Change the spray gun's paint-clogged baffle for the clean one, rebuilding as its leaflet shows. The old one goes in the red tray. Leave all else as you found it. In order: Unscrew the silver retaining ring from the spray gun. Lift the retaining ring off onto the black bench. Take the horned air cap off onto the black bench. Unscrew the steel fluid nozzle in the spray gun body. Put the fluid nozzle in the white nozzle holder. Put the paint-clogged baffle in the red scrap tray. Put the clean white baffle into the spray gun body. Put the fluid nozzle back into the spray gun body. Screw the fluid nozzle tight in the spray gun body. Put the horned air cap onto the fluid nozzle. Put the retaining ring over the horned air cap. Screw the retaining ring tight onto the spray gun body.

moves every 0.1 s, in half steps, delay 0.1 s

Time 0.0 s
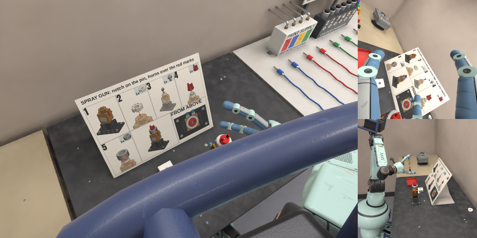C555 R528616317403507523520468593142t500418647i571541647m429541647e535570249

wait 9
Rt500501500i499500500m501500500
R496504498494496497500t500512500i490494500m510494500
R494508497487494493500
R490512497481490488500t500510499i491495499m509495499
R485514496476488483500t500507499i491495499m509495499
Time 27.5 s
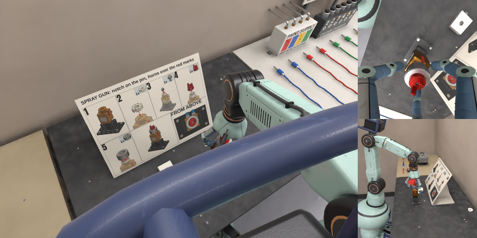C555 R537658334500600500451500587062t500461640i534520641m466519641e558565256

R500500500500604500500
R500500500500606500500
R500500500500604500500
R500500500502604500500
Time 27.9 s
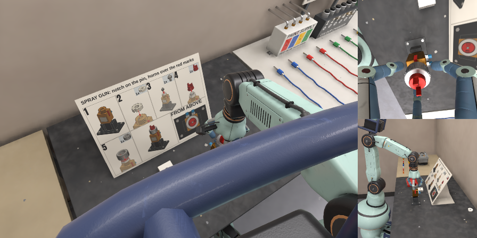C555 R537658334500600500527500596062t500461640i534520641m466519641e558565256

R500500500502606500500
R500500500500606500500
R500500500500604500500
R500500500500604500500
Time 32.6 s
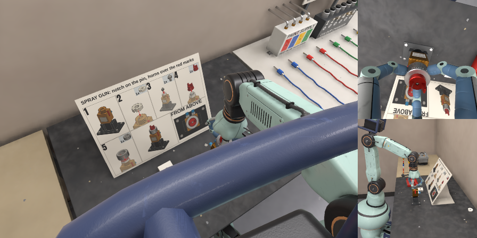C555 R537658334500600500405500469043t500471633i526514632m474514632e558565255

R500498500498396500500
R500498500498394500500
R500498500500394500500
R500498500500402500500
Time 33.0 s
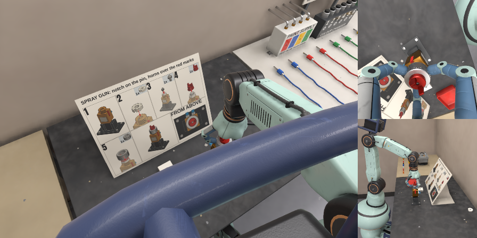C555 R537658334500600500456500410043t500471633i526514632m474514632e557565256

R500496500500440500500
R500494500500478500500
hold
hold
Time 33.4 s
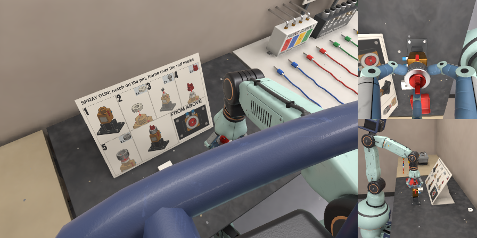C555 R537657334500600500501500400043t500471633i526514632m474514632e558565255

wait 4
R500502500t500516491i481488488m520489488
hold
hold
hold
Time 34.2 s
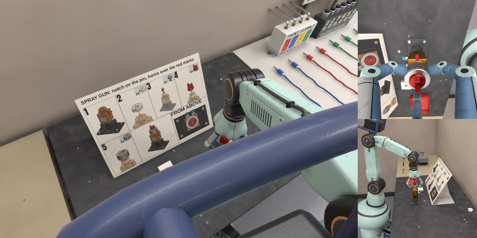C555 R537657334500600500502500400043t500471633i526514632m474514632e558565256

R498484500
R498466500
R500444500
R498432496500504500500
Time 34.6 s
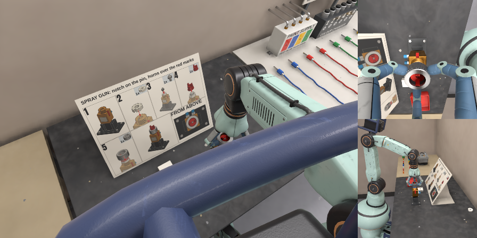C555 R537652334500600500502500400043t500471633i526514632m474514632e558565254

R481438474500528500500
R462458448500554500500
R450496433500570500500
R448534432498580500500
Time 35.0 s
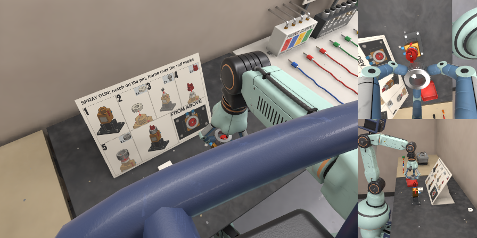C555 R533641328500600501481501402043t500471632i526514632m474514632e562565248

R450560437498586502500
R457576443498588502500
R466586452498590502500
R471592461500590500500
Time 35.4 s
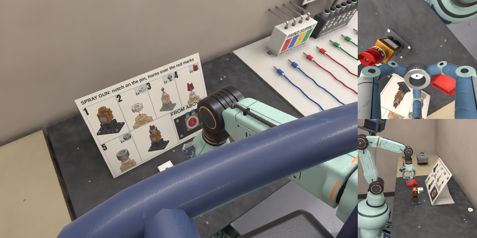C555 R522654313500600500421501439043t500471632i526514632m474514632e571566247

R478598470500586500500
R486600480500578502500
R490598485500570502500
R495584493500556502500
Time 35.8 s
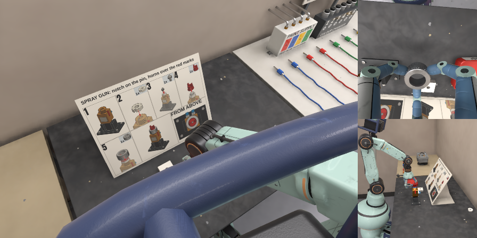C555 R518676308501600500400501497043t500471632i526514632m474514632e569565255

R500548496500532502500
R500516498
hold
hold
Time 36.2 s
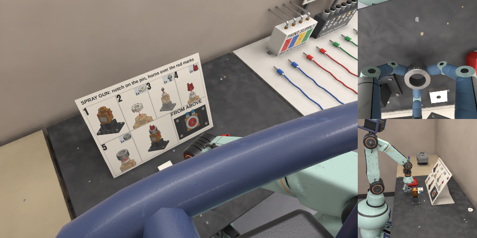C555 R517685307500600500401500517043t500471632i526514632m474514632e564565261

R500508502
R502514502
R500522500
R500526500
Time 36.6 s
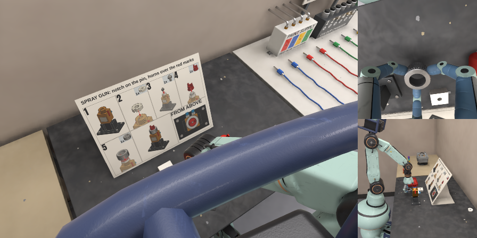C555 R517687307500600500401500517043t500471632i526514632m474514632e563565262

R500522500
R500516500
hold
R500502500
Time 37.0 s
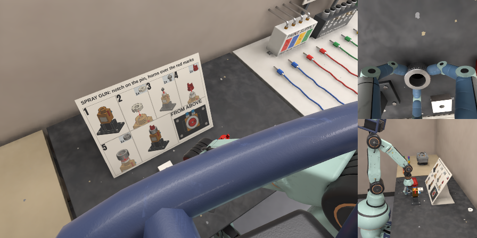C555 R517691307500600500401500517043t500471632i526514632m474514632e559565265

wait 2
R500502500500502500500t500508496i490493495m511494495
Rt500501500i499500500m501500500
Rt500498500i501501500m498501500
Rt500496502i503502502m497502503
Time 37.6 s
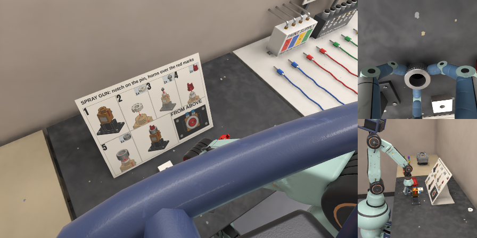C555 R517691307500600500402500518045t500470633i527515633m473515632e559565266

R500502500500502500500t500493506i507504509m492504510
R500496500t500491508i508505510m492505511
R500470500t500495505i504503505m496503505
R500442500500502500500t500499502m501500500
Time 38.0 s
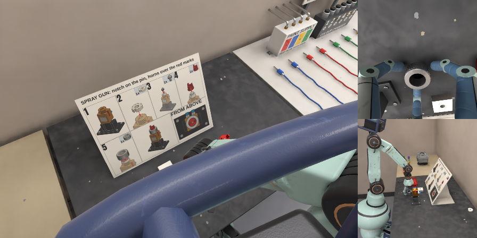C555 R517690307500600500402500518064t500461640i535520642m465520642e560565265

R502418502500512500500t500501500i499500499
R502404504498522500500m501500499
R505400507498530500500t500499500
R508398513500534500500
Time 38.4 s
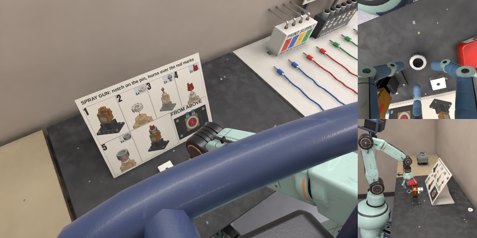C555 R518671308499600500405499530062t500462640i534520641m466519641e569565255

R515402522500534498500
R522406530500536498500
R529412543500538498500
R538426554500538500500
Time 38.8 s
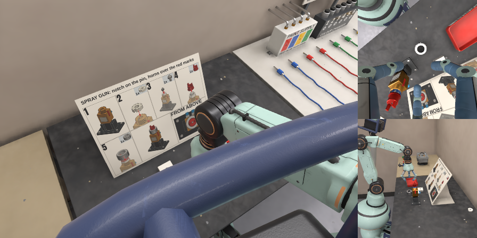C555 R522650313500600501416499554062t500461641i534520641m466519641e573566247

R550452567498536500500
R557480576500534498500
R555516576500532498500
R548548565500528498500
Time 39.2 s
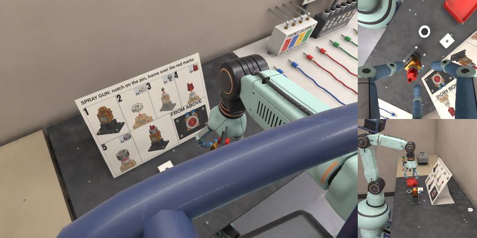C555 R532641327499600500433500574062t500461641i534520641m466520641e564565246

R529566539502516498500
R510568513
R502544500
hold
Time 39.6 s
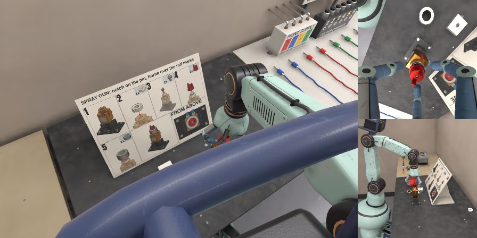C555 R537654334500600500441500581062t500461641i534520641m466520641e558565254

hold
hold
Rt500504496i495497494m504498494
Rt500505494
Ri496498494m504498494
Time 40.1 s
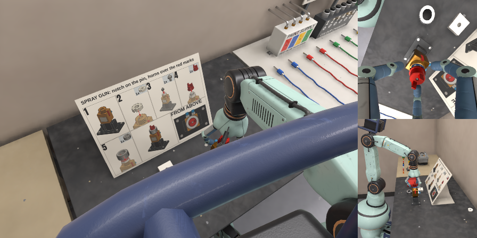C555 R537655334500600500441500581059t500462640i533519639m468519639e558565255

Ri496498496m504497496
Rt500501499i496498498m504497498
Rt500502498i496498499m504498499
Rt500503498i495497500m505497500
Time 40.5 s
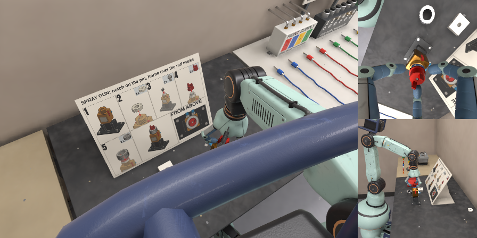C555 R537655334500600500441500581048t500466635i527516633m473515633e558565255

Rt500503499m505497500
Rt500503500i496497500m505497500
Rt500503500i495497500m505497500
Ri495497500m505497500
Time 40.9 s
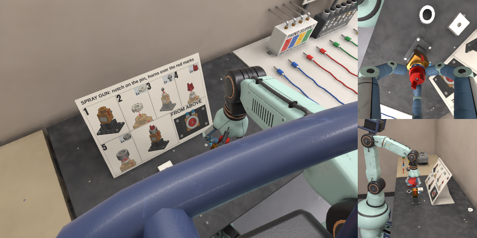C555 R537655334500600500441500581037t500470633i522513633m479512633e558565255

Rt500506500i495497500m505497500
Rt500506500i495497500m501500500
Rt500506499i500500499m500500499
Rt500505500
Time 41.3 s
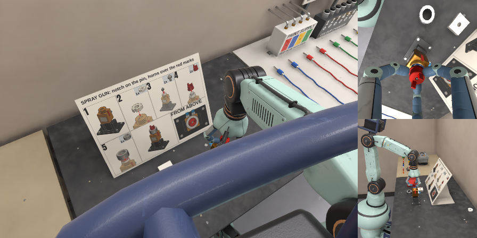C555 R537655334500600500441500581028t500474633i518510633m482510634e558565255

Rt500505500
Rt500503498i491495496m508496496
Rt500507495i484491491m514492491
Rt500511492i480489486m519489486
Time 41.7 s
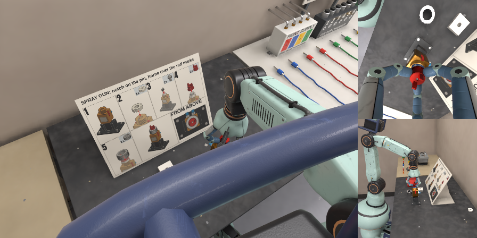C555 R537655334500600500441500581026t500480633i518511633m482511633e558565255

Ri482490487m518490487
R500486500
R500462500
R516458512500512500500i482491487
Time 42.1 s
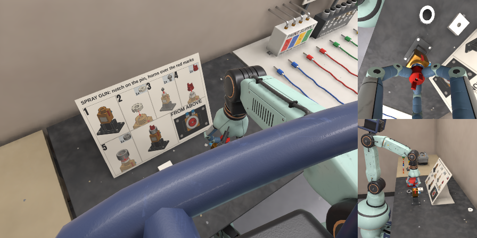C555 R537654334500600500441500581023t500480632i516509632m483509632e558565254

R544474533500534500500
R562506549500552500500
R567542553500560500500
R564566551500564498500
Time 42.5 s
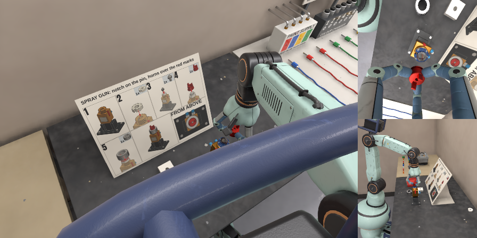C555 R544648339500600500456500590023t500480632i516509632m483510632e555565257

R560576547500566498500
R555582542502566498500
R548588535502566498500
R537592528502560500500
